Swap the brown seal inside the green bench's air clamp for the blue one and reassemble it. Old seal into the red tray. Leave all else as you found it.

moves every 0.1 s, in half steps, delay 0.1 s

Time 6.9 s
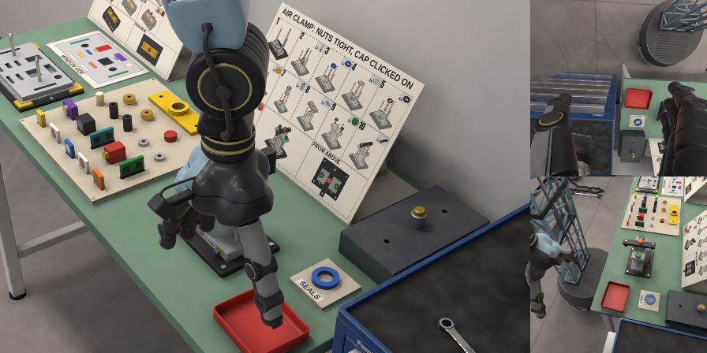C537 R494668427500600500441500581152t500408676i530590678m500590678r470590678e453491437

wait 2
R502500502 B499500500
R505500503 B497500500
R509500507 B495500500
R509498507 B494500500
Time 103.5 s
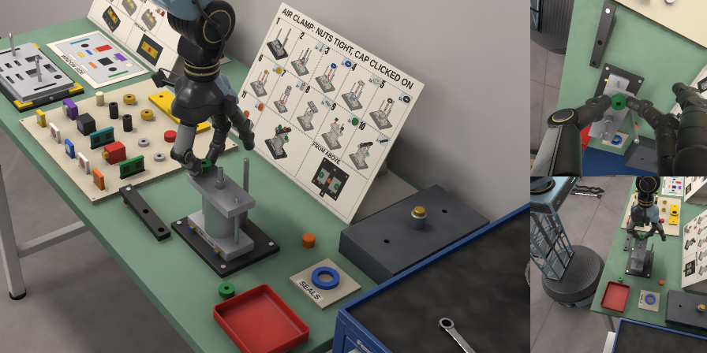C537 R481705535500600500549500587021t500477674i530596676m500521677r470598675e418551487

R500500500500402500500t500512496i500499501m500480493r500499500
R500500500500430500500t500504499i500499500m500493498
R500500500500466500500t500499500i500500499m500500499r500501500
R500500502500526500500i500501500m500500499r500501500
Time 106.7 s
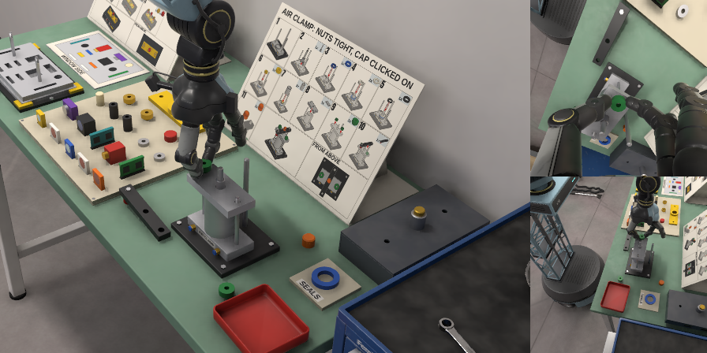C537 R480705535500600500532500595020t500477675i530598676m500520677r470597676e419551486

R506500499500426500500t500504499m500493498e519512461
Rt500500499m500499500
R504500501500524500500t500500499m500500499
R502500500500574500500t500500499m500500499
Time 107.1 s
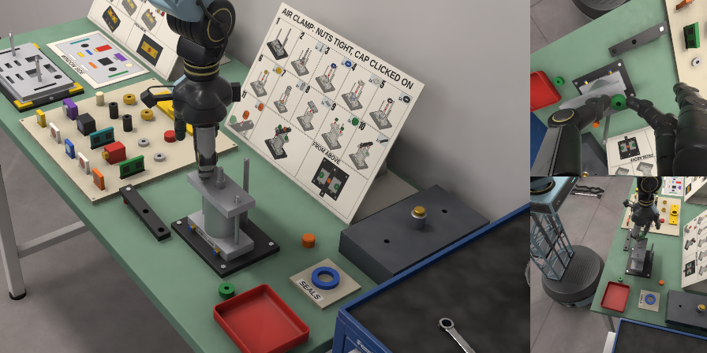C537 R481705535500600500481500598023t500475675i530598676m500522678r470597676e422554479

R500500502500600500500t500499500m500500499
R498500500500606500500
R500500500500606500500
R500500500500604500500
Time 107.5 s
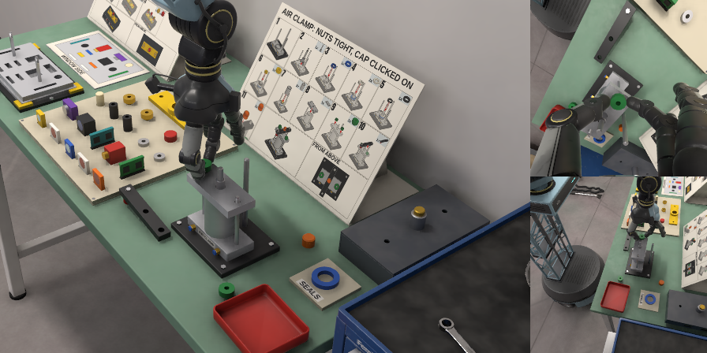C537 R481705535500600500543500590026t500474675i530598676m500523677r470597676e419551487

R500498500500604500500t500501500m500499500
R498500500500604500500
R498500500500604500500e485494536
R500500500498602500500
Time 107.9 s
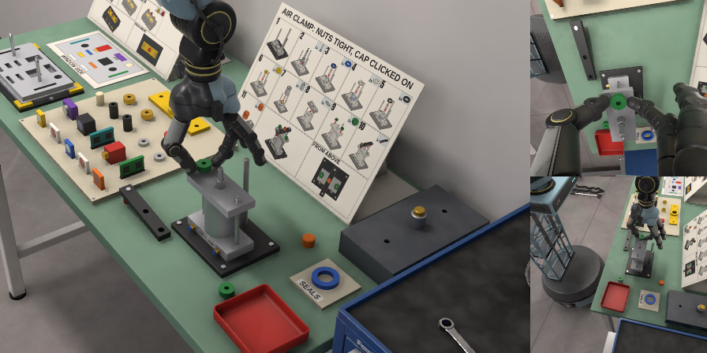C537 R481705535500600500593500536026t500474675i530598676m500524677r470597676e415550496

R500500498498598500500t500500501i500527481m500502501r500528481
R500500500500572500500t500501500i500527482m500497499r500527481
R500498500500540498500t500508498i500517488m500486496r500517488
R500498500500516498500t500515494i500496503m500475490r500498501
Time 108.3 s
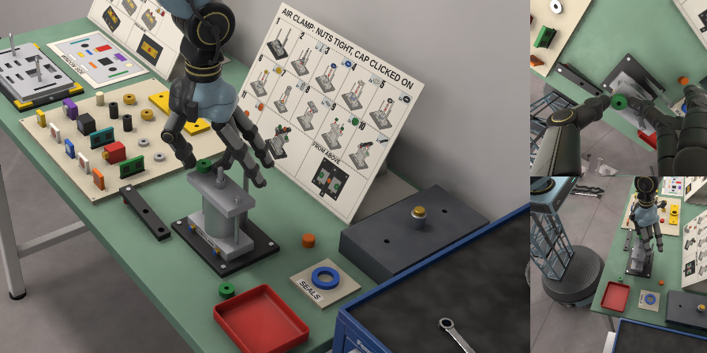C537 R481705535500600500595500470027t500474675i530616664m500524678r470617664e412549503

R498500500500504500500t500518493i500492506m500473489r500492506
Ri500492506r500492506
Ri500492505r500492505
R500498500500498500500i500492505r500492505
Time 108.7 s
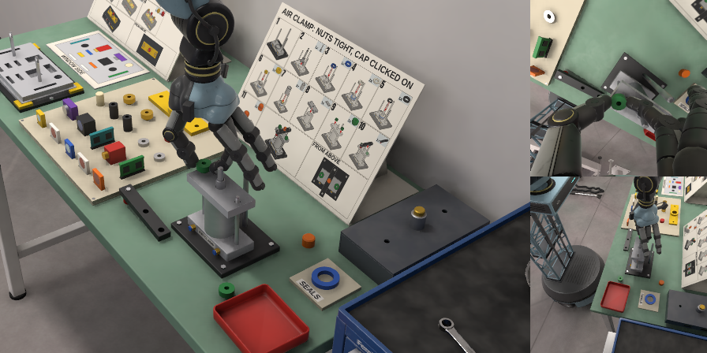C537 R481705535500600500593500463021t500477675i530614666m500521677r470614665e412549504

R500496500500490500500i500492505r500492505
R498494500500476500500i500492505m500474489r500492505
R498494500500444500500i500492505r500492505
R500494500500414500500i500492504r500491504
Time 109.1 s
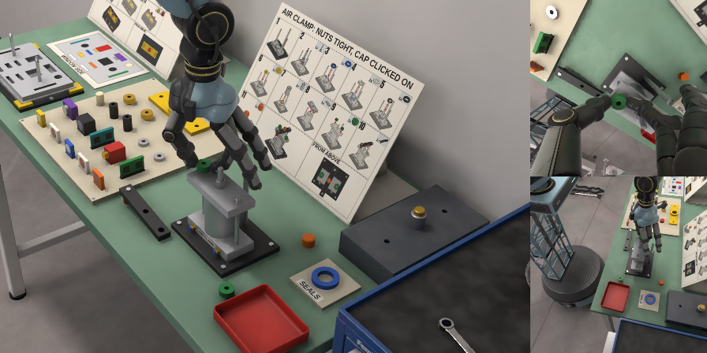C537 R481705535500600500596500471021t500477675i530604672m500521677r470605671e412549503

R500496500500398500500e516504455
R500498500500394500500t500516494r500495502
R500500500500394500500i500497501
R500500500500396502500
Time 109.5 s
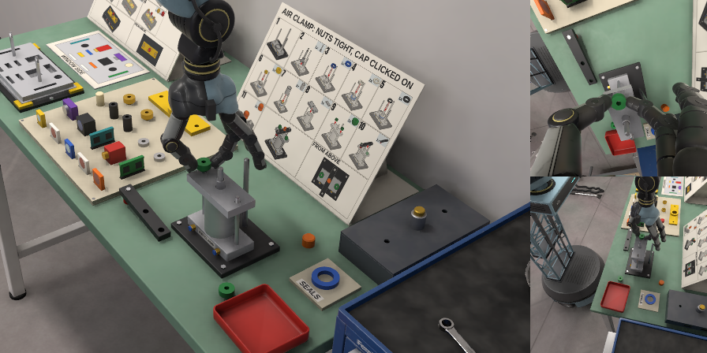C537 R481704535500600500592500538021t500477675i530596676m500521677r470596675e414549495

R500500498500396502500
R500500498500396500500
R500500500500396500500
R500500502500396500500e524514452
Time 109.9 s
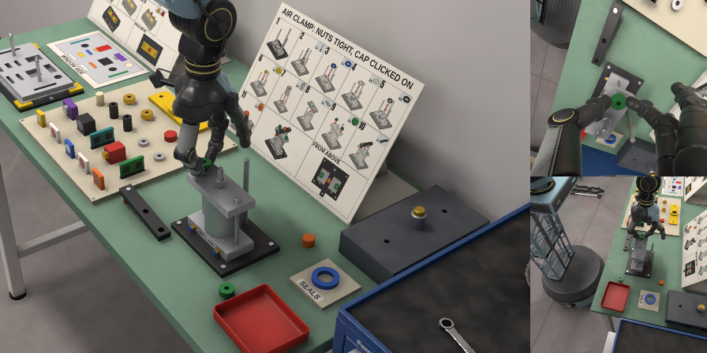C537 R481704535500600500540500591021t500477675i530594676m500521677r470595676e418551487

R502496500500418500500
R500490498502460500500
R498478500500490500500
R498468502
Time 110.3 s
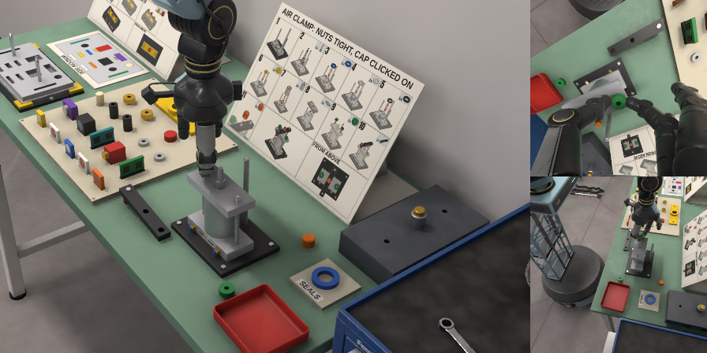C537 R481703535500600500485500599020t500477675i530594676m500521677r470595676e421553479

R497462508500506500500
R489460524500516500500
R485470538500526500500
R480492547500532502500
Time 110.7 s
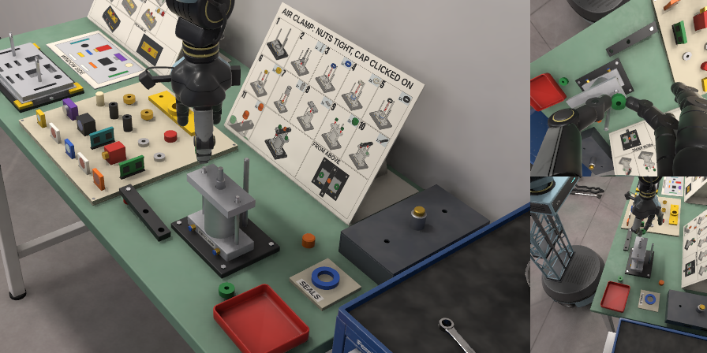C537 R480696537501600500490500599020t500477675i530594676m500521677r470595676e416549480

R482516543500536502500
R485532538500538500500
R486542532500540500500
R488546528500540500500
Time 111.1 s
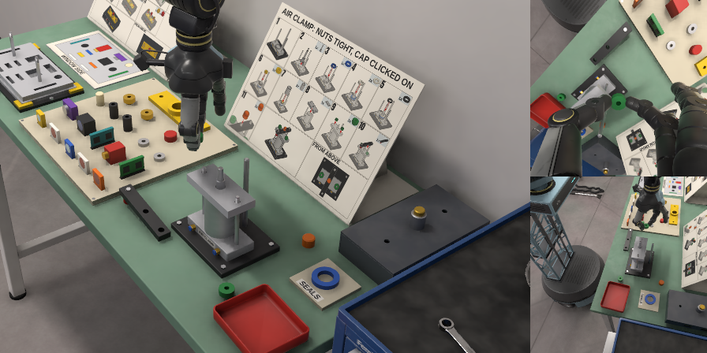C537 R476698546500600500515500599020t500477675i530594676m500521677r470595676e416549488

R491550521500538500500
R493550519502538498500
R492552515500538500500
R493552511500538500500
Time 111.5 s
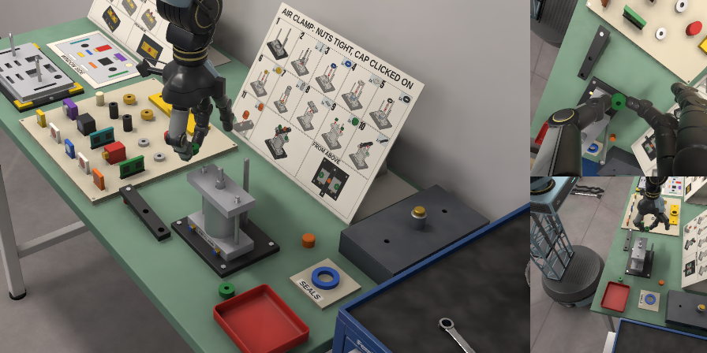C537 R474708551500600500543500590020t500477675i530594676m500521677r470595676e420553496

R495554509500538500500
R497554506500538498500
R497556505500536498500
R499560504500536500500
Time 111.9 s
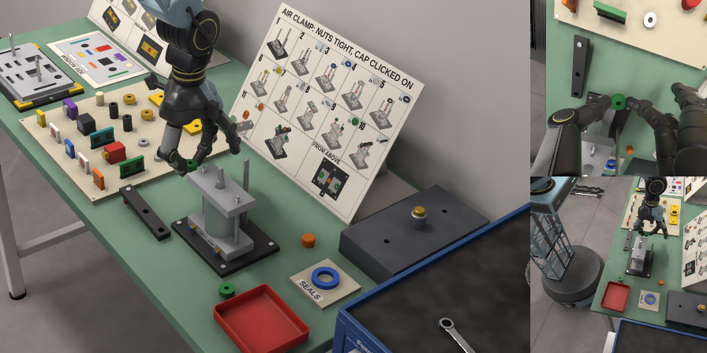C537 R474719553500600499566501575020t500477675i530594676m500520677r470595676e424558505

R498556502502528500500
R500546500502516498500
R498528500500506498500e514516510
Re508508501
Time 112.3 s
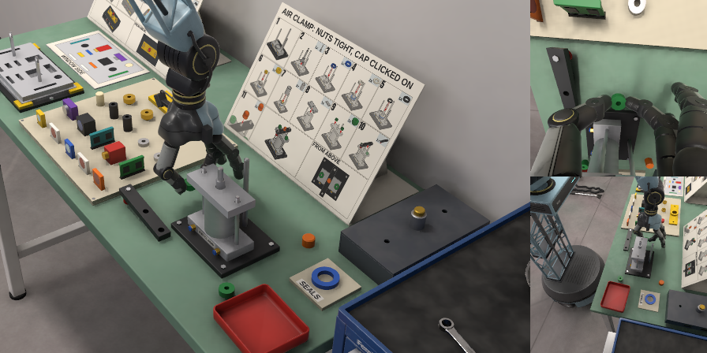C537 R473731554500600500580500560020t500477675i530594676m500520677r470595676e428564511

hold
R500500498
hold
hold
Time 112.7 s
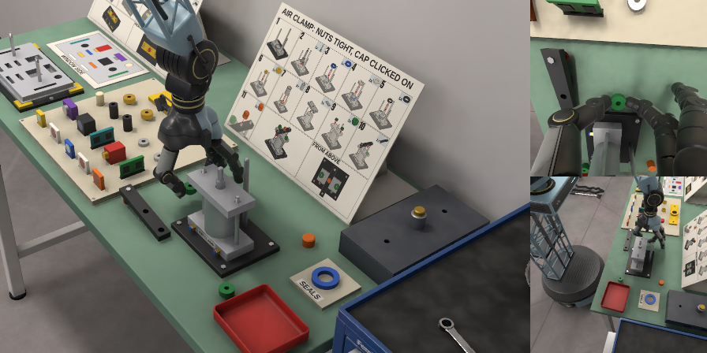C537 R473732554500600500580500560020t500477675i530594676m500520677r470595676e429565511

R500514500502500502500t500515495m500476490
R500528500504500501500t500513496m500479492
R500532500504500501500t500512496m500481492
R500520502t500511496m500482493
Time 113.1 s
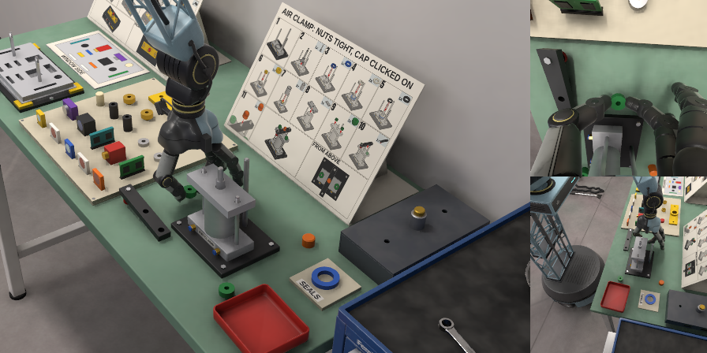C537 R473735554499600501580500560020t500477675i530594676m500520677r470595676e432567511

R498508500m500483494
R500504500t500510497m500484494
hold
Rt500509497m500484494
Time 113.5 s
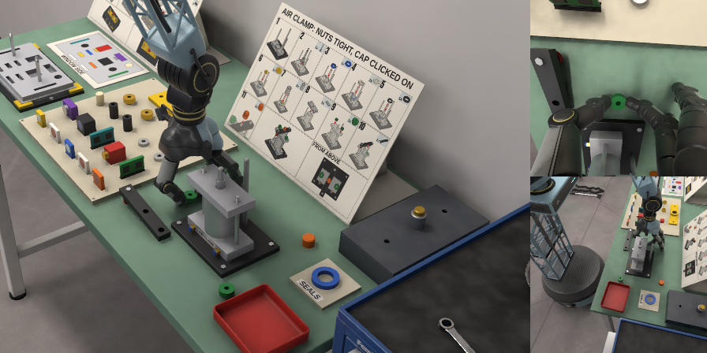C537 R473738554499600502580500560020t500477675i530594676m500520677r470595676e433568511

Rm500485494
hold
R500502500t500507498m500489496
Rt500502499m500496499
Rt500499500m500499500
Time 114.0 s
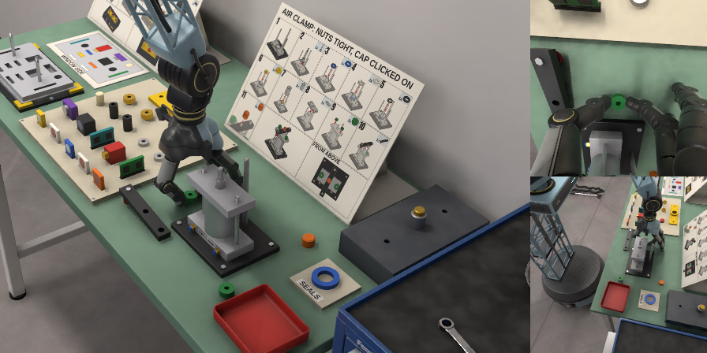C537 R473738554499600502580500560021t500477675i530594676m500521677r470595676e433568511

Rm500499500
Rt500499500m500500499
Rt500499500
Rt500497500m500502499
Rt500496500
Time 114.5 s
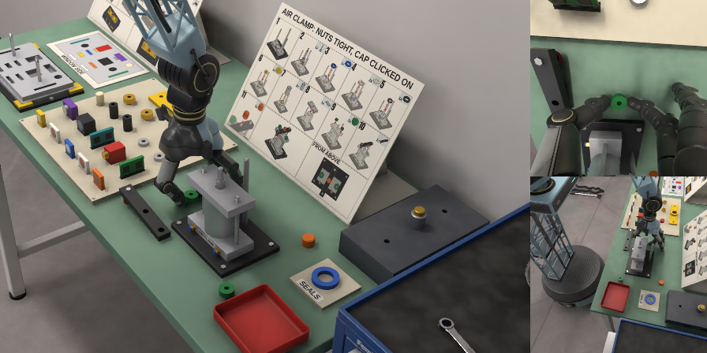C537 R473738554499600502580500560025t500476675i530594676m500524677r470595676e433568511

Rt500495501
hold
R500496500t500496501
R500474500t500496501
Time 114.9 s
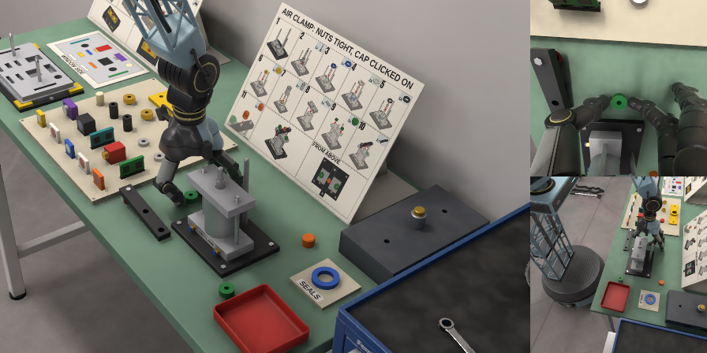C537 R473738554499600502580500560028t500473675i530594676m500525677r470595676e433568511

R500446498t500496501i500506497m500503501r500505498
R501418494t500494500i500516491m500507501r500517491
R507402489t500491500i500517491m500511501r500520489
R515396478t500489500i500516490m500512500r500519488
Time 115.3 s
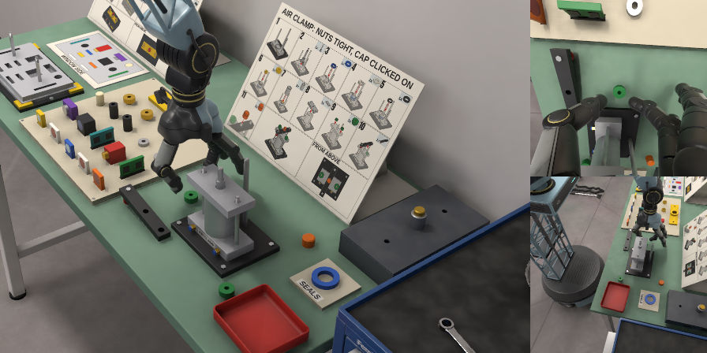C537 R474725553500600502580499560038t500468675i530604672m500529677r470605671e428562507

R519400465498500500500t500488500i500513491m500513500r500514489
R528408452t500490500i500512491m500510500r500510492
R535414443i500509493
R541424430i500506495r500503497
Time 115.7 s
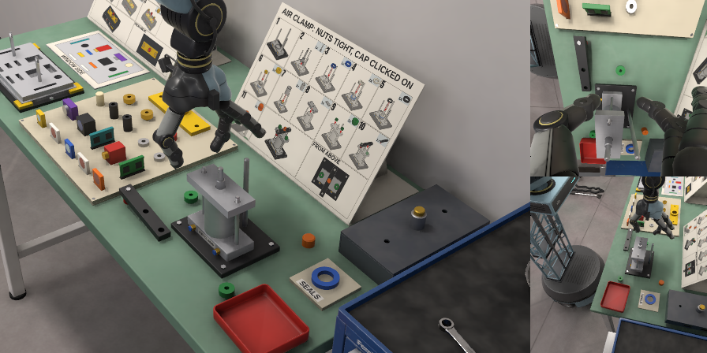C537 R478705545500600501580499560063t500456675i530620660m500543678r470623658e417551498

R544434423498500500500
R547452419
R549472417r500501499
R543504428498500500500
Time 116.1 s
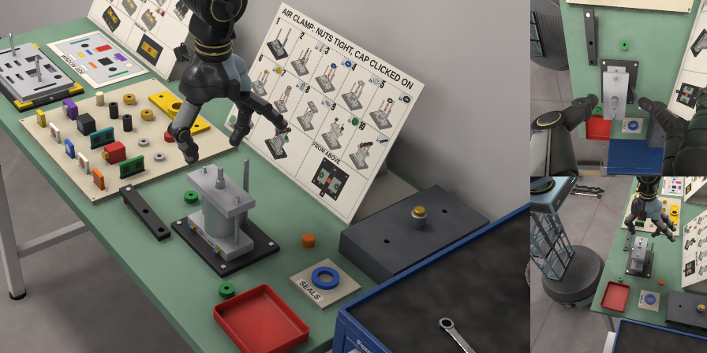C537 R487693529500600501580499560067t500454675i530624657m500544678r470624657e411546488

R529532448
R513548476
R505546493
R500528500
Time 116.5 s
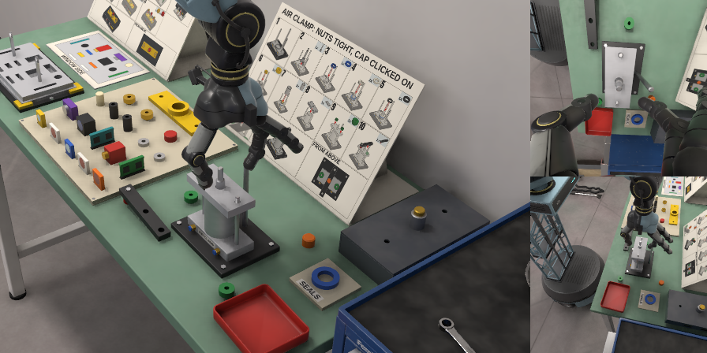C537 R492699520500600500580500560067t500454675i530624657m500544678r470624657e416549484

hold
hold
hold
R500510498
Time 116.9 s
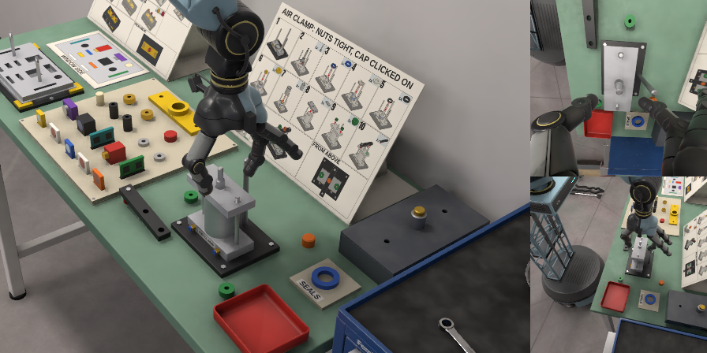C537 R492701520500600500580500560067t500454675i530624657m500544678r470624657e418551485

R500520498e514510496
R500530498e520514499
R502534498e521516503
R500532500e519514505
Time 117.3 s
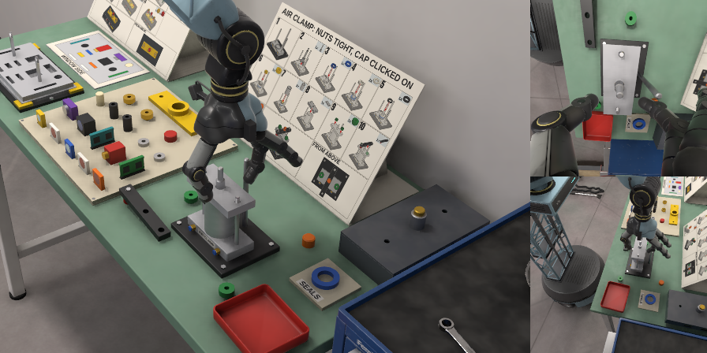C537 R492706520500600500580500560067t500454675i530624657m500544678r470624657e420552484

R500522500e513510504
Re504504501
hold
R500500500t500501500m500499500
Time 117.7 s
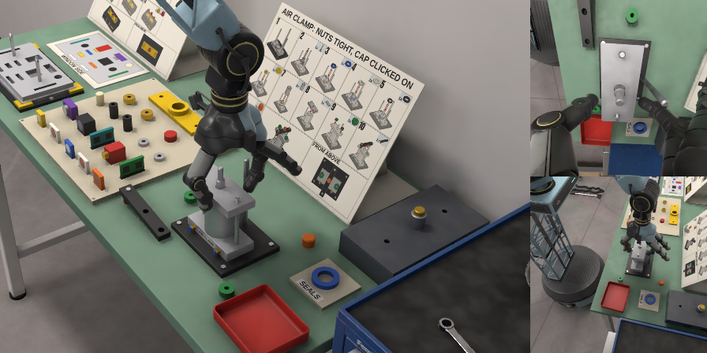C537 R492710520500600500580500560067t500454675i530624657m500544678r470624657e423554485

R500500500498502500500t500505500m500495500
Rt500508500m500492500
R500500500500500500500t500511500m500489500
Rt500504500i500500501m500494500r500499501
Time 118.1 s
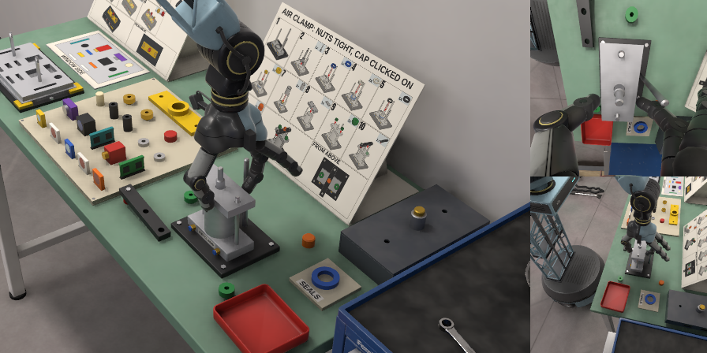C537 R492710520500600499580500559057t500458675i530624657m500539678r470624657e423554486

Rt500514497i500495504m500477494r500496504
Rt500527492i500493506m500458484r500493506
Rt500535487i500490508m500448475r500492506
R500498500i500494505m500449476r500492506
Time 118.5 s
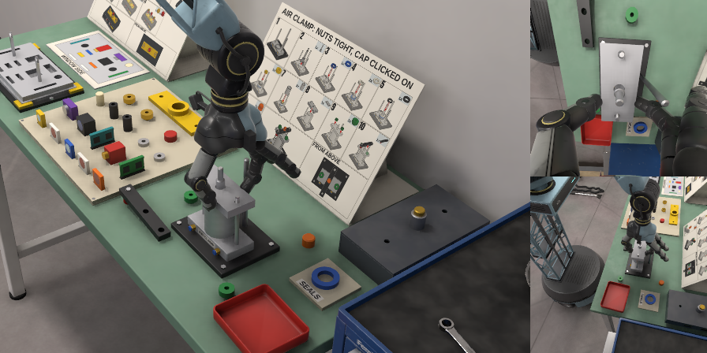C537 R492710520500600500580500560051t500461675i530616664m500536677r470620661e423554485

R500488500t500537487i500496503m500448476r500492506
R500476500t500536487i500498502m500447475r500492505
R500454500i500497502r500492505
R500436500r500492505
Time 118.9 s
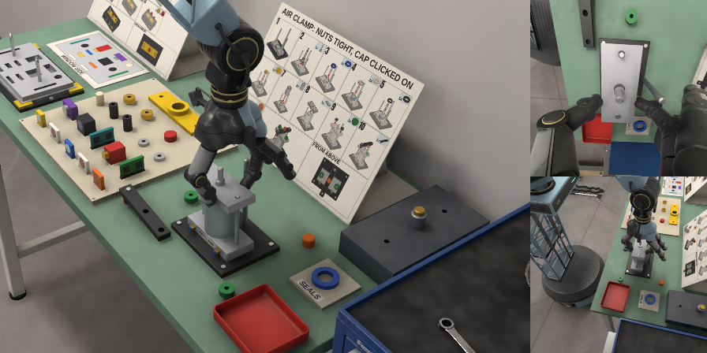C537 R492707520500600499580500560051t500462675i530610669m500536677r470610668e422554485

R500424500r500492505
R498424502r500492505
R499430520500504500500r500492504
R500442544500510500500
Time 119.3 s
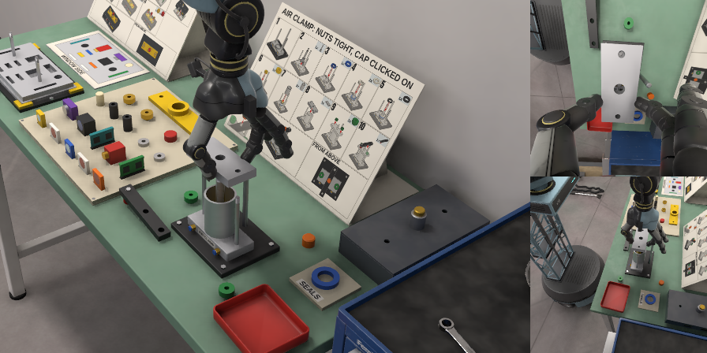C537 R492692520501600500580500559050t500462675i530606672m500536677r470601674e413548484

R502468574500520502500
R501498595500530502500r500497501e520514542
R502524603500536502500
R501538599500536500500
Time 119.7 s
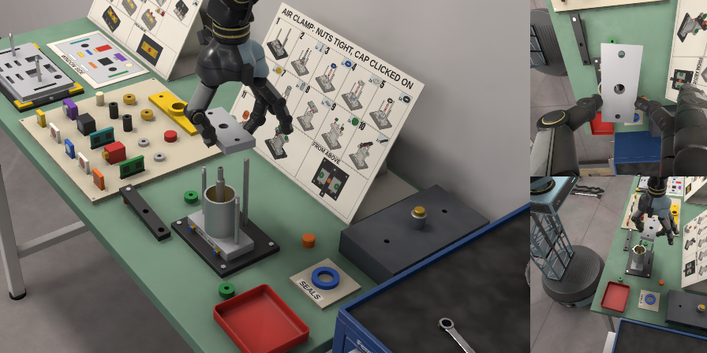C537 R493688536500600499589500545050t500462675i530606672m500536677r470595676e412547490

R498554591502536500500
R499566583502536498500
R500578571502536500500
R500584563502536500500
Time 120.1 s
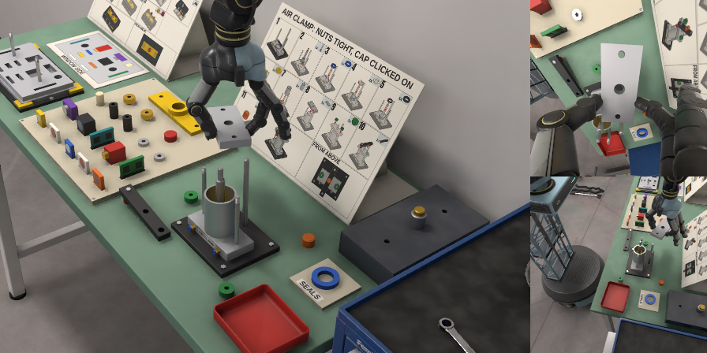C537 R493700554500600499598500520050t500462675i530606672m500536677r470594676e420554503

R501592548502536500500
R499596538502536498500
R500594526502530498500
R500588516502522498500
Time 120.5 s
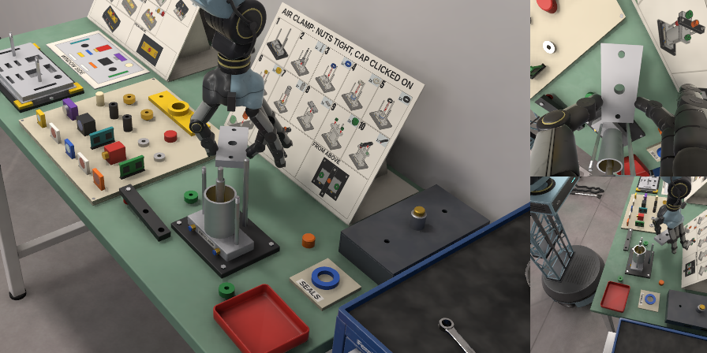C537 R493719564499600499600501494050t500462675i530606672m500536677r470594676e428565516

R501566506502512498500
R500540500
R500516498
R500504498500500500500
